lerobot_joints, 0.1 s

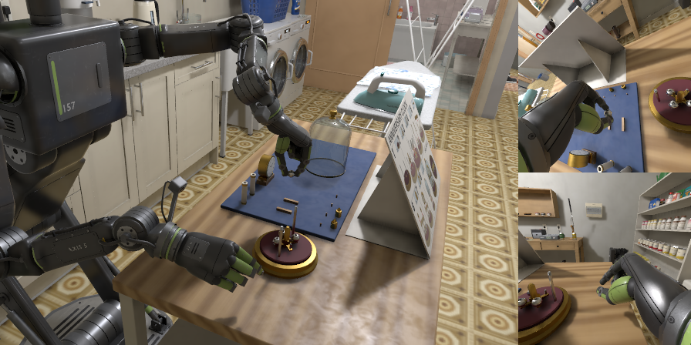R joints 13 13 -15 105 4 -38 51, 590 -128 77, 58 50 -64, 82 -36 46, 0, tips 15 37 124, 16 57 126, 6 44 75, -10 40 66, -21 39 59. L joints 99 34 -105 101 59 -83 99, 550 162 136, 0 0 -100, -89 -46 0, 4, tips 15 -33 125, 16 -60 125, 6 -45 63, -10 -42 56, -22 -42 51. Torso joints 437. Base. Camera 814 -677 596, -34 81 -47, 91 41 6
{"right_j1.pos": 12.7, "right_j2.pos": 13.0, "right_j3.pos": -14.8, "right_j4.pos": 105.3, "right_j5.pos": 4.3, "right_j6.pos": -38.2, "right_j7.pos": 51.2, "right_grip.pos": 0, "right_thumb_x.pos": 15.0, "right_thumb_y.pos": 36.8, "right_thumb_z.pos": 124.4, "right_index_x.pos": 16.1, "right_index_y.pos": 56.5, "right_index_z.pos": 125.6, "right_middle_x.pos": 6.1, "right_middle_y.pos": 43.6, "right_middle_z.pos": 74.8, "right_ring_x.pos": -9.8, "right_ring_y.pos": 40.1, "right_ring_z.pos": 66.4, "right_little_x.pos": -21.3, "right_little_y.pos": 39.3, "right_little_z.pos": 59.3, "left_j1.pos": 99.4, "left_j2.pos": 34.0, "left_j3.pos": -104.9, "left_j4.pos": 101.2, "left_j5.pos": 58.7, "left_j6.pos": -83.3, "left_j7.pos": 99.3, "left_grip.pos": 4, "left_thumb_x.pos": 15.4, "left_thumb_y.pos": -33.3, "left_thumb_z.pos": 124.5, "left_index_x.pos": 15.9, "left_index_y.pos": -59.9, "left_index_z.pos": 125.4, "left_middle_x.pos": 6.4, "left_middle_y.pos": -44.9, "left_middle_z.pos": 62.5, "left_ring_x.pos": -10.0, "left_ring_y.pos": -42.1, "left_ring_z.pos": 56.2, "left_little_x.pos": -21.9, "left_little_y.pos": -42.0, "left_little_z.pos": 50.9, "t1.pos": 437.4, "forward.pos": 0.0, "left.pos": 0.0, "turn_left.pos": 0.0}

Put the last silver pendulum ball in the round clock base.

{"right_j1.pos": 12.6, "right_j2.pos": 13.0, "right_j3.pos": -14.8, "right_j4.pos": 105.3, "right_j5.pos": 4.4, "right_j6.pos": -38.2, "right_j7.pos": 51.2, "right_grip.pos": 0, "right_thumb_x.pos": 14.9, "right_thumb_y.pos": 36.9, "right_thumb_z.pos": 124.4, "right_index_x.pos": 15.8, "right_index_y.pos": 56.7, "right_index_z.pos": 125.7, "right_middle_x.pos": 6.1, "right_middle_y.pos": 43.7, "right_middle_z.pos": 74.9, "right_ring_x.pos": -9.8, "right_ring_y.pos": 40.9, "right_ring_z.pos": 66.0, "right_little_x.pos": -21.1, "right_little_y.pos": 39.3, "right_little_z.pos": 59.3, "left_j1.pos": 98.7, "left_j2.pos": 26.0, "left_j3.pos": -102.5, "left_j4.pos": 93.6, "left_j5.pos": 60.2, "left_j6.pos": -83.8, "left_j7.pos": 97.0, "left_grip.pos": 0, "left_thumb_x.pos": 16.2, "left_thumb_y.pos": -45.0, "left_thumb_z.pos": 121.0, "left_index_x.pos": 17.6, "left_index_y.pos": -48.2, "left_index_z.pos": 121.6, "left_middle_x.pos": 6.4, "left_middle_y.pos": -44.9, "left_middle_z.pos": 62.5, "left_ring_x.pos": -10.5, "left_ring_y.pos": -41.6, "left_ring_z.pos": 56.9, "left_little_x.pos": -21.5, "left_little_y.pos": -42.0, "left_little_z.pos": 50.7, "t1.pos": 437.4, "forward.pos": -0.1, "left.pos": 0.0, "turn_left.pos": 0.0}
